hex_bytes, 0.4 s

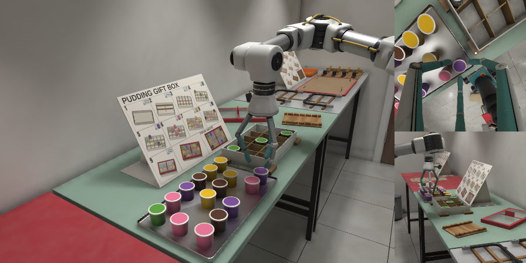R 173 404 779, 0 100 1, 98 0 -19, 51, tips 0 -32 199, 28 16 199, -28 16 200. Base. Camera 482, -1 37 93, 100 4 0

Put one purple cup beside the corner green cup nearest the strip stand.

7EE7FE8248017FF810B49800800800800800800800800800800800800
